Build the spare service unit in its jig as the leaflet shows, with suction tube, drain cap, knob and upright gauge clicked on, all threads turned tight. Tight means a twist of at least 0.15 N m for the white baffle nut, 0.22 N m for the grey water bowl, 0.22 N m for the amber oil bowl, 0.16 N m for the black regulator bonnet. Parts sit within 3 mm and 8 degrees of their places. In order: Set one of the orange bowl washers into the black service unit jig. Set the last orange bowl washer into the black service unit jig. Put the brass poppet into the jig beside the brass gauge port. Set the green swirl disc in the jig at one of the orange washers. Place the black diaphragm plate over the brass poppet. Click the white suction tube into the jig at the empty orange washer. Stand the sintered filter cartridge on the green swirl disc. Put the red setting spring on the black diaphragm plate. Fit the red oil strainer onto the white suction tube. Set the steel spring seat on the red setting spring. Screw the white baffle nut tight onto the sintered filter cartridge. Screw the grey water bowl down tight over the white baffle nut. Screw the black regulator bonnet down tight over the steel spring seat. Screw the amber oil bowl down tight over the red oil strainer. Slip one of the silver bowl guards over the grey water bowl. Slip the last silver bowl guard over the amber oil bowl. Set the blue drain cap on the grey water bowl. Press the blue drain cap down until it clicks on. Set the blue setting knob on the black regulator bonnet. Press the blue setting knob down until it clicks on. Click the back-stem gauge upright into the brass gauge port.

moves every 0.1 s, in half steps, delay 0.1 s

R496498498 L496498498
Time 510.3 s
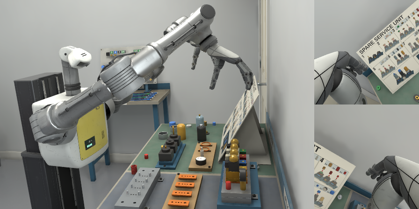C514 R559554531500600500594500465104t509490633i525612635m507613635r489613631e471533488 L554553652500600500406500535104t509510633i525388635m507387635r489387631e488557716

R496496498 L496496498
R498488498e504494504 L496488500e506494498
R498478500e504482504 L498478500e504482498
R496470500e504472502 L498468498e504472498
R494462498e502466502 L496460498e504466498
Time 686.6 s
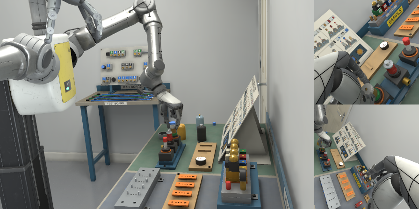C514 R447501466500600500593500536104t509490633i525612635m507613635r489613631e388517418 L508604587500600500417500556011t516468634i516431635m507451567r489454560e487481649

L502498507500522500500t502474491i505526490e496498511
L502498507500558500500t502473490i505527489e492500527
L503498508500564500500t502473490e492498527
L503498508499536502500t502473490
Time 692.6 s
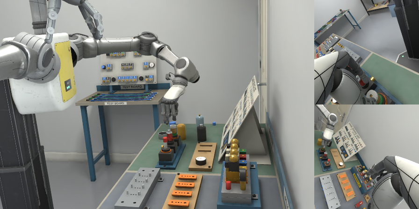C514 R447501466500600500593500536104t509490633i525612635m507613635r489613631e388517418 L507597588498600502539499592021t514475634i516423635m507453580r489457571e482519679

L499500504497392497500e473426537
L497498501497402497500
L496496499499420497500
L496494499499446497500
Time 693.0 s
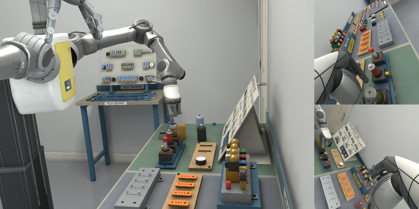C514 R447501466500600500593500536104t509490633i525612635m507613635r489613631e388517418 L507597588498600500466499594021t514475634i516423635m507453580r489457571e480497678

L497494501498476499500
hold
L497500507500500500500
L498500506
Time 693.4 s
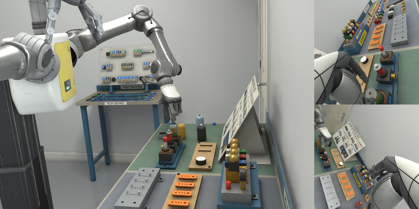C514 R447501466500600500593500536104t509490633i525612635m507613635r489613631e388517418 L507597588498600499460500592021t514475634i516423635m507453580r489457571e481489673

hold
Lt500501500i500498501m500500501
Lt499508501i501490502m499499512
Lt496521502i502478502m499488535
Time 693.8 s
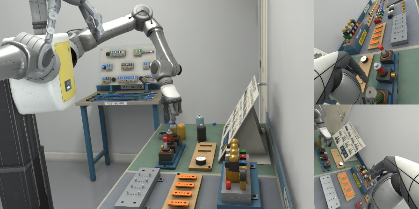C514 R447501466500600500593500536104t509490633i525612635m507613635r489613631e388517419 L507597588499600500460500592025t514477634i517419636m506453583r489457571e481489673

Lt495529500i505474500m498457550
Lt496526497i508477497m500443540
Lm501450518
Lm502472502
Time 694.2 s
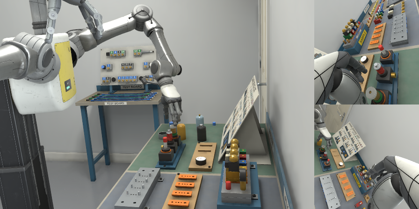C514 R447501466500600500593500536104t509490633i525612635m507613635r489613631e388517418 L507597588499600500460500592098t509509633i524390635m506398636r489457571e481489673

hold
Lm501496500
hold
hold
L506490517500498500500t501493501i500506501m500504500
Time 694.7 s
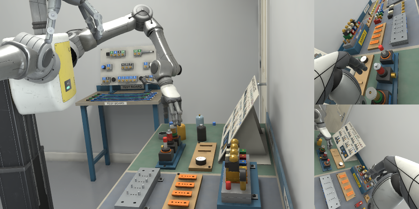C514 R447501466500600500593500536104t509490633i525612635m507613635r489613631e388517418 L507597588499600500460500592104t509510633i525388635m507387636r489457571e481489673

L519484535500494500500t502490501i500510501m500508500
L533486560499486497500t502488501i500512501m500510500
L543492577499478497500t502489500i500511500m500511500e466516555
L550498588500472500500t502490500i500510500m500511500
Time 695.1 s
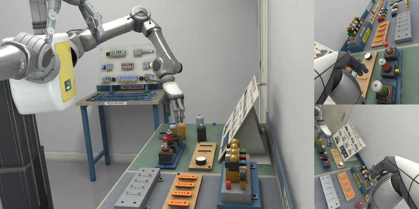C514 R447501466500600500593500536104t509490633i525612635m507613635r489613631e388517418 L512595597500600499454500589084t511498634i525400636m507396635r489457571e475491683

L551502590500470500500t502490500i500510500m500511500
L553504591501470498500t502489500i500510500m500511500
L553506591501472498500t502491500i500509500m500511500
L553504591501472498500t501497500i500504500m500505500
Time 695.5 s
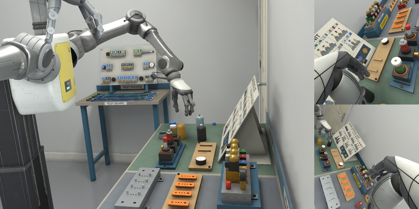C514 R447501466500600500593500536104t509490633i525612635m507613635r489613631e388517418 L524596616500600499436500577057t513485634i525413636m507411636r489457571e468494693

L553506591501472498500t500498500i500503500m500505500
L553508591503472499500t500498500i500502500m500502500
L552514588503472499500t501488499i500507499m500506499r500500498
L548520581501472498500t500499500i500501500m500501500r500500501
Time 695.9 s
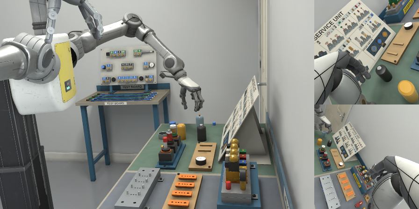C514 R447501466500600500593500536104t509490633i525612635m507613635r489613631e388517418 L535597635500600500421500562048t513482634i525417636m507417636r489457571e464497698

L540528569501476498500r500500501
L525530546501484498500i500497500r500500501
L512530524501490498500
L503518508
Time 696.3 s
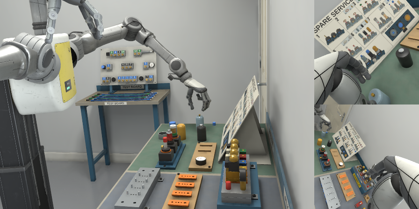C514 R447501466500600500593500536104t509490633i525612635m507613635r489613631e388517418 L543603647500600500413500549047t513481634i525418635m507418635r489457572e464502699

hold
L498498499
hold
hold
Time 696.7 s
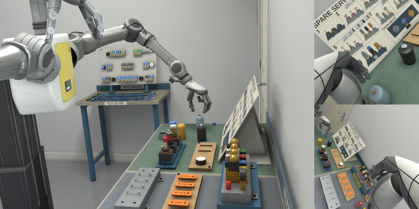C514 R447501466500600500593500536104t509490633i525612635m507613635r489613631e388517418 L544605648500600500412500548048t513481634i525418635m507418635r489457571e464503699

hold
hold
L496498499
hold
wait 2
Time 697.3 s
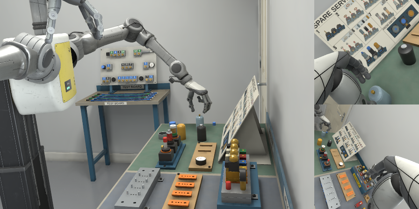C514 R447501466500600500593500536104t509490633i525612635m507613635r489613631e388517418 L543605648501600500412500548048t513481634i525418635m507418635r489457571e465502698

L500514500
L502530501
L499538502
L497540501
